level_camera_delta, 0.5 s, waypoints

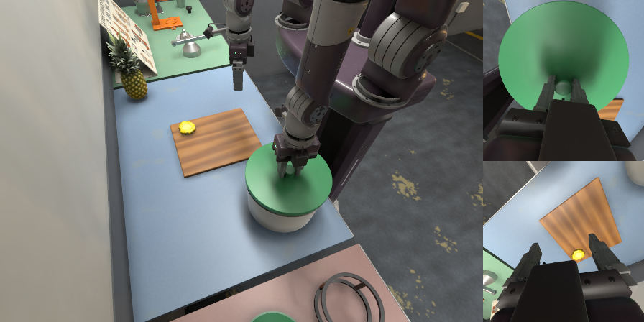R -7 468 693, 0 100 0, -5 0 -100, 92. L 125 529 367, 0 100 0, -99 0 -15, 32. Base. Camera 1496, 0 80 60, 100 0 0

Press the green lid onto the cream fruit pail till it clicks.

R501500500 L501510501500500501468 B500500500
